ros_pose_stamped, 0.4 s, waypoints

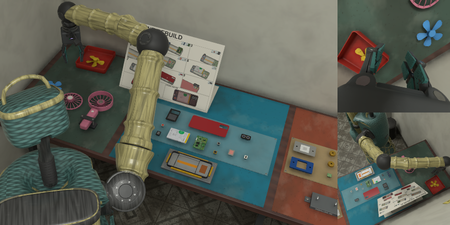R 865 -104 103, 0 -1 -100, 0 100 -1, 56. Base. Camera -806 -107 1388, 69 -19 -70, -21 -98 6
pose: {position: {x: 0.8653, y: -0.1037, z: 0.1035}, orientation: {x: 0.000, y: 1.000, z: -0.005, w: 0.002}}
gripper: {position: 0.0557}
base: {forward: 0.0000, left: 0.0000, turn_left: 0.000}

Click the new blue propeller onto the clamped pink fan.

pose: {position: {x: 0.7859, y: 0.0052, z: 0.0880}, orientation: {x: 0.000, y: 1.000, z: -0.005, w: 0.001}}
base: {forward: -0.0001, left: 0.0000, turn_left: 0.000}
